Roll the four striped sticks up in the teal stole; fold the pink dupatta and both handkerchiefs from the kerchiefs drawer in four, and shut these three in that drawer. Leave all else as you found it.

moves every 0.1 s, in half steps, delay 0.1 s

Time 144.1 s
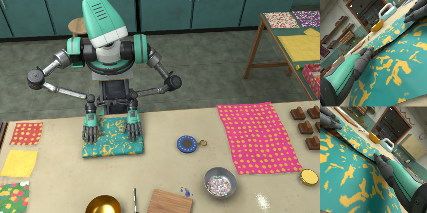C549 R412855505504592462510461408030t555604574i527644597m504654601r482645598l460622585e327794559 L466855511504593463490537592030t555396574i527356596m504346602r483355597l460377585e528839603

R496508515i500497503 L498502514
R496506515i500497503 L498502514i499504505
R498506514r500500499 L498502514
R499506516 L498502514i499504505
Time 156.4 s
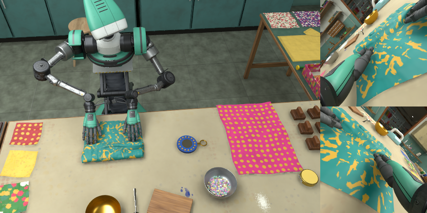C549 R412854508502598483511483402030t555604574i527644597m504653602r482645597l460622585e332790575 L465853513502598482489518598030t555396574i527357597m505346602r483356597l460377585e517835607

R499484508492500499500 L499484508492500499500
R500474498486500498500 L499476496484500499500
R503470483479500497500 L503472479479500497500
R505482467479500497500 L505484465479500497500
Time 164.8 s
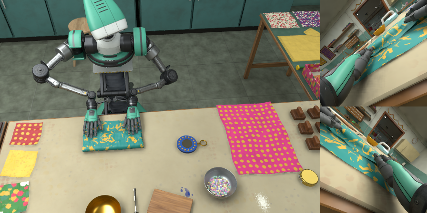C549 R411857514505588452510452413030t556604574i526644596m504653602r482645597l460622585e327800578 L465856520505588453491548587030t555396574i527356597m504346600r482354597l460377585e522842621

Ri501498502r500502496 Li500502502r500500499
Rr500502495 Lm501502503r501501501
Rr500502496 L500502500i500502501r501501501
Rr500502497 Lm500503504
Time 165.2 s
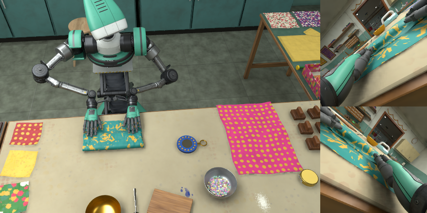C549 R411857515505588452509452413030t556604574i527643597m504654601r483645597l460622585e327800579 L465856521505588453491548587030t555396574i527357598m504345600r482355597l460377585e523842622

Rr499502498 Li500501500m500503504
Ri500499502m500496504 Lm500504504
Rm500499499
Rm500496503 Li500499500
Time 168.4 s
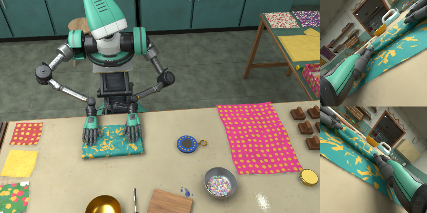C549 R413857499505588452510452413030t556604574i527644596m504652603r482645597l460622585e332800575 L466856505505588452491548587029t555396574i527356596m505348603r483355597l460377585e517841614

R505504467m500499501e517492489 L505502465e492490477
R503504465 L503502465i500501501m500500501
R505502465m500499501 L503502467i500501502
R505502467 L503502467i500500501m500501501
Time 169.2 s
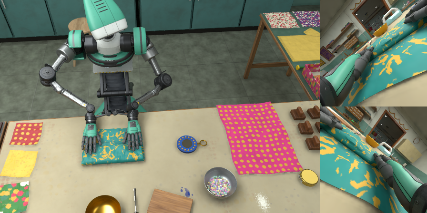C549 R414857486505588453510452413030t556604574i527644596m505653602r482645597l460622585e339800572 L468856491505588452491548587029t555396574i527357597m505347603r483355597l460377585e512838606

R503502467m500500501e521496493 L505506469m500501499
R503502469i500499501m500500501e521494493 L505506469i500498497m500502500
R503500469t500500501 L503504469i500499497
R504500475m499499501 L502504475i500499497m499501498
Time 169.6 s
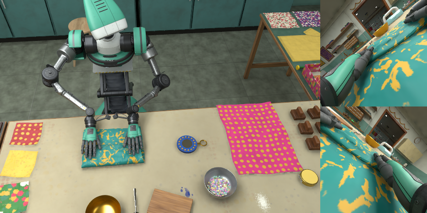C549 R415858479505588453510453412029t556604573i526643597m505654601r482645597l460622585e343799570 L468856484505588452491548587029t555396574i526357597m505347603r483355598l460377585e509836602

R503500481i500501499m499498501 L503504481i501499496
R502502488t500499501 L502504489i501498496m500499499
L501504494i501499497m500499501
R500504500m500499500 Li500501501
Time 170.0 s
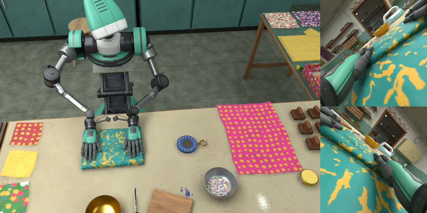C549 R415857475505588453510453413029t556604574i526644596m504653603r482645597l460622585e346799570 L469856481505588453490548587029t555395573i527355594m504347601r483355597l460377585e506835600

Rt500500501m500499500 Lt500501502i500502503
Rm500499499 Lt501501502
Rm500499499
Rm500499498
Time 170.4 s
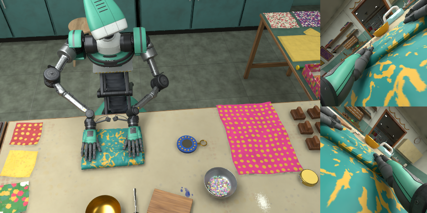C549 R415857475505588453510452413029t556604575i526644596m504653603r482645597l460622585e346800570 L469856481505588453490548587029t556396574i527357596m504347602r482355597l460377585e506835599

Rm500500496 Lt502502502
Rm500503493 Lt501501502
hold
Rt500499501m500503499
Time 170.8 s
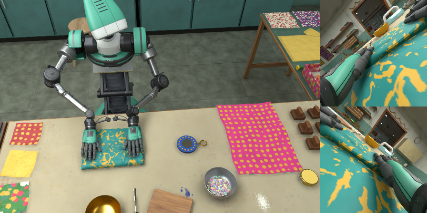C549 R415857475505588453510453412030t556604574i526644596m504654598r482645597l460622585e346800570 L469856481504588453490548587029t556396574i527357596m504347602r483355598l460377585e506835599

Rm500501500 Lt499501502
Rm500499503 Lt501501502
Rm500497504
hold
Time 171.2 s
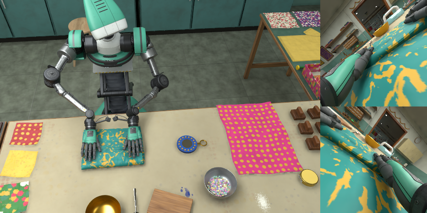C549 R415857475505588453510453412031t555604574i526644596m504656599r482645597l460622585e346800570 L469856481505588453490547587029t556396575i527357596m504347602r482355598l460377585e506835599

Lt502501501
Lt501501501
Rm500500501
Lt502501501
Lt501501500
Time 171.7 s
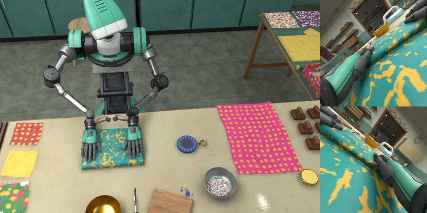C549 R415857476505588453510453412030t555604574i526644596m504654601r482645597l460622585e346800570 L469856481505588453490547587029t556396575i527357596m504347602r482355597l460377585e506835599

Lt501501500
Rt501499501 Lt498500501
Lt495499501
Lt498500501i499500501
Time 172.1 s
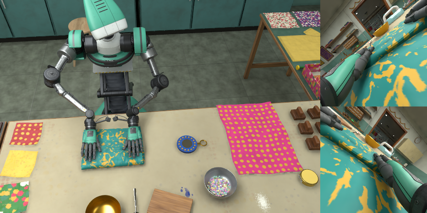C549 R415857476505588453510453412030t555604574i526644596m504654602r482645597l460622585e346800570 L469856481505588453490548587030t556396574i527357596m504347602r482355597l460377585e506835599

Lt501501500
Lt503502500
hold
Lt502501501i500501500
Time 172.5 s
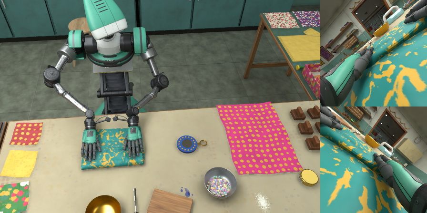C549 R415857476505588453510453412030t555604575i526644596m504654602r482645597l460622585e346800570 L469856481505588453490548587030t555397574i526356597m504347602r482355597l460377585e506835599

Rt499500500 Lt500500501
hold
Rt498500500 Lt501500501
Rt497501501 Li501500501
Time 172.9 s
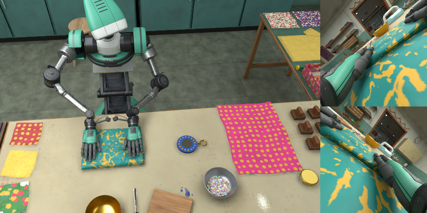C549 R415857476505588453510453412030t554604574i526644596m504654602r482645597l460622585e346800570 L469856481505588453490548587030t555396574i526357596m504347602r482355597l460377585e506835599

R499502496t496501501 L502502498
R501502492 L501502494i500500501
R502500486t499500500 L502502488
R503500479 L503502481
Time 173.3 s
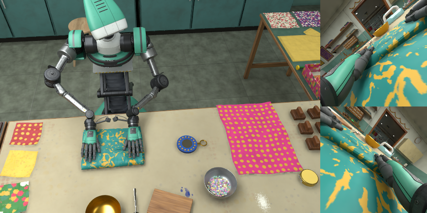C549 R416857475505588453510453412029t551605574i526644596m504654602r482645597l460622585e347800569 L469856480505588453490547587030t557396574i527356596m504347602r482355597l460377585e506835599

R502500475 L504502475t499500501i500499498
R504500475t499500501 L504504473
R504502473t499500501 L504504473t500500501
R504500471t499500501 L504502473t499500501i500499498
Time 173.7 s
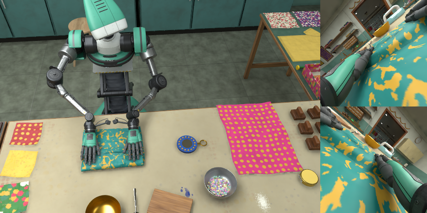C549 R416857469505588454510453412029t551605574i526644596m504654602r482645597l460622585e350800569 L469856475505588453490547587029t556396574i527357598m504347602r482355597l460377585e503833596

R502500471t501500500 L504502473
R504500473e528498496 L504502473t498500500i500499498
R504498473e528496496 L504502473
R504498475 L504502475t500501500i501499497
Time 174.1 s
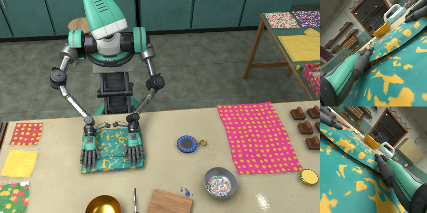C549 R417857464505588454510453412029t551605574i526644596m504654602r482645597l460622585e356801568 L470855469505588453490548587029t554396574i526357598m504347602r482355598l460377585e499830593

R503500479 L502502477t502501500
R501498484 L503502483i501498495
L500502490t501500500i500498496
Rt500499500 Li500499498
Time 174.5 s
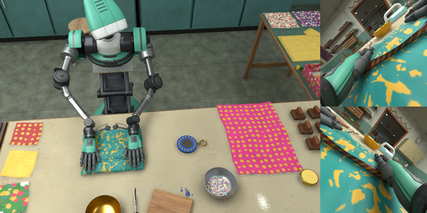C549 R417857460505588454510453412029t552605574i526644596m504654602r482645597l460622585e360801567 L470855465504588453490547588030t556397574i527356596m504347602r482355598l460377585e496827590

R500500498t501499500 Li500500501
Rt503499500
Rt502500500
Rt502500500
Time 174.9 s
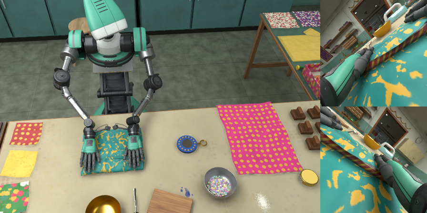C549 R417857459505588454510453412030t554604574i526644596m504654602r482645597l460622585e361801567 L470855465504588453490547588030t556397574i527356596m504347602r482355598l460377585e495827589

Rt502500500
R501500504 L500502502
R499502508 L501502506
R498500512t501499500 L500502512
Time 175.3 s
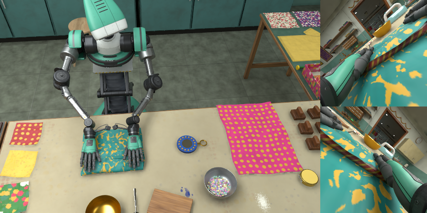C549 R417857460505588454510453412030t556604574i526644596m504654602r482645597l460622585e360801567 L470855465504588453490547588030t556396574i527356596m504347602r482355598l460377585e495827589

R497500517t501500500 L499504518e518508511
R499502518t499500500 L499504520
R497502519t499500500 L500504522
R499502520 L499504520t499500500
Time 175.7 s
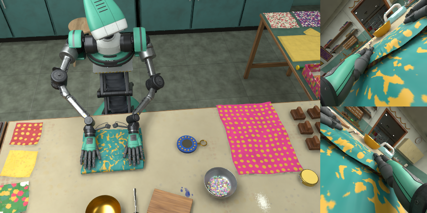C549 R417857463505588453510453412030t556604574i526644596m504654602r482645597l460622585e357801567 L470855469505588453490547588030t556396574i527356596m504347602r482355598l460377585e499829591

R497502519 L499504518t498499500
R498502514 L499502516t497499500
R500502510 L498502512t497499501
hold
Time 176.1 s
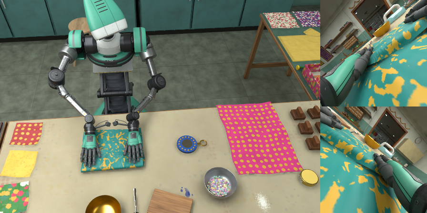C549 R416857467505588453510453412030t555604574i526644596m504654602r482645597l460622585e353801568 L470856473505588453490547588029t553395574i527356596m504347602r482355597l460377585e501831594

R500502502 Lt498500501
hold
Lt500501501
Rt501500501 Lm501500501
hold
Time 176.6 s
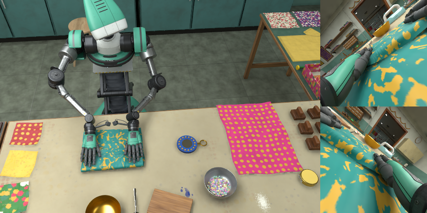C549 R416857468505588454510453412030t555604574i526644596m504654602r482645597l460622585e352801568 L470856473505588453490547588028t551395574i527356596m504346602r482355598l460377585e502831594

Lt501501500
Lm500501500
Lt500500501
Lt501500500m499500499
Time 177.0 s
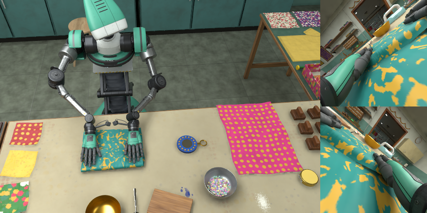C549 R416857468505588453510453412030t556604574i526644596m504654602r482645597l460622585e352801568 L470856473505588453490547588029t551395574i527356596m505347603r482355598l460377585e502831594

Lm499501499
Rt499500501
Lm500502501
R500498500 Lm500499497
R500492502t499500500 L500494502m500499496
R499480504502500500500t501500500 L501484506504500499500t503500500
R497466509504500499500t500500499e490472500 L499468508504500499500m500499497
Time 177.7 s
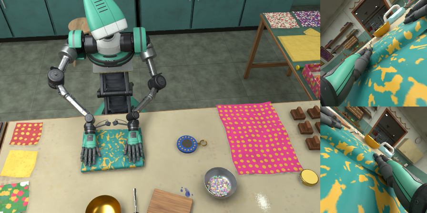C549 R416857468505588454510453412030t555604575i526644596m504654602r482645597l460622585e352800568 L470856473505588453490547587029t552395574i527356596m504346602r482355598l460377585e502831594

R498458514506500501500 L498458512506500501500t503501500m500500501
R497456519509500503500 L497456517511500502500m500500502
R498458525512500502500 L497458521512500502500
R496460527516500501500 L500458522516500501500
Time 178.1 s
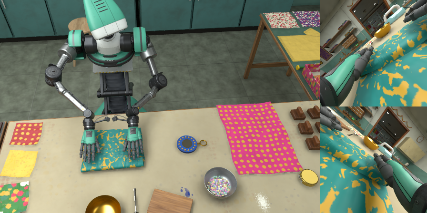C549 R416849471505590457510457410030t555604574i526644596m504654602r482645597l460622585e349794568 L469848476504590457490543590030t555396574i527356596m504346601r482355598l460377585e504829594

R496462529521500503500 L498460525520500501500
R497462531521500503500 L496460527523500502500
R495466533523500502500e491462506 L496466529523500502500
R495472535525500504500 L496470529523500502500
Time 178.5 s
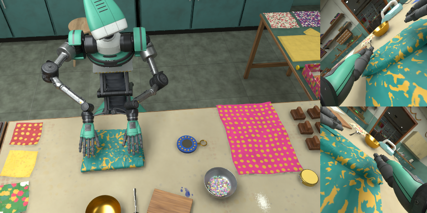C549 R415841477503595470510470405030t555604574i526644596m504654602r482645597l460622585e346788569 L469840482503595470489530595030t556396574i527356596m504346602r482355598l460377585e505824591

R495476533523500504500 L496474525523500502500e500474486
R498482527516500501500 L497480519517500503500e500476488
R499490518512500500500 L500488512512500502500
R499494508
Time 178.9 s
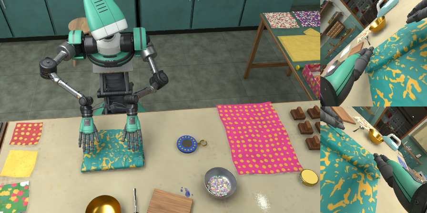C549 R414836485502599485511485402030t555604574i526644596m504654602r482645597l460622585e345782570 L468835488501599485489515598030t556396574i527356596m504346602r482355598l460377585e505819589

R500498502502500502500
R500500500
hold
L498500502
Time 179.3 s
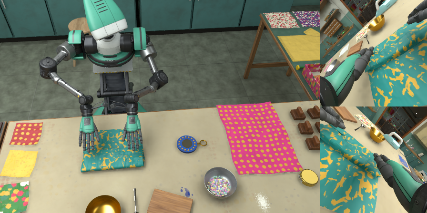C549 R414835486501599488511488401030t555604574i526644596m504654602r482645597l460623585e345782570 L468834488501599488489512599030t556396574i527356596m504346602r482355598l460377585e505818588

hold
R500498500
hold
R500498500
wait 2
Lt501500500i499501501
Lt514512507i498507508m500504504
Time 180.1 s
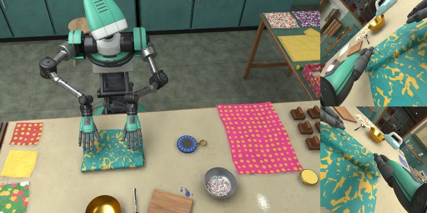C549 R414835486501599488511488401030t555604574i526644596m504654602r482645597l460623585e345781570 L468834488501599488489512599030t556396574i527356597m504346602r482355598l460377585e505819588

Lt522539524i497517516m500513511r501507507l501502503
Lt508567540i496525520m500528518r503516514l504504505
Lt470586542i496524517m500535516r504523517l508510511
Lt441579525m500527511r504527515l510518515
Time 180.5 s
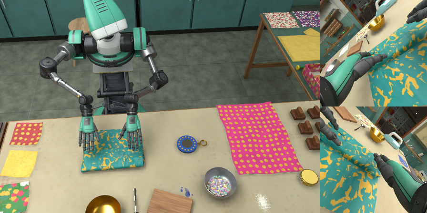C549 R414835486501599488511488401030t555604574i526644596m504654602r482645597l460622585e345781570 L468834488501599488489512599059t574447607i523378616m504369618r485367609l463380589e505819588

Lt450548508i499513506m500518505r502520509l507513511
Lt473523498r501513505
Lt490508497r500505502
Ll501500500
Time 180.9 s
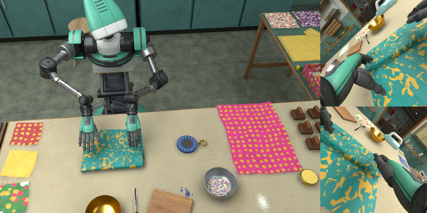C549 R414835486501599488511488401030t555604574i526644596m504654602r482645597l460622585e345782570 L468834488501599488489512599096t518510624i521393624m504393625r487392621l471397603e505819588

Rt501500501i500499502 Lt498501500
Rt514488507i499493508m500496504r500499501
Rt523462524i497481518m500486512r501492508l501499502
Rt509433540i496472521m500470519r503484514l504494508
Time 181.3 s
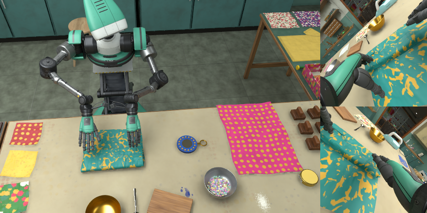C549 R414835486501599488511488401033t564597579i526639602m504651605r482644598l460623585e345782570 L468834488501599488489512599096t515512623i521394624m504393626r487393622l472398604e505819588

Rt470413543i496474517m500466517r504472519l509487513
Rt440421526i498483509m500470510r504471516l510486513
Rt450452508i499490505m500482504r502481509l506491507
Rt473477497r501490504l503494504
